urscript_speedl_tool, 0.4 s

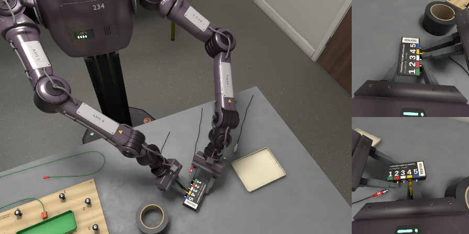R 60 988 342, 62 71 -33, -47 0 -88, 10. L 120 995 364, -31 76 -57, -88 0 48, 62. Camera 1013, 3 83 56, 100 -3 0

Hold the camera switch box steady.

speedl(in_tool([-0.036, 0.000, 0.004, 0.00, -0.08, 0.00]), a=5) # right
rq_move(254) # right
speedl(in_tool([0.007, -0.046, -0.022, 0.14, -0.01, -0.07]), a=5) # left
rq_move(135) # left
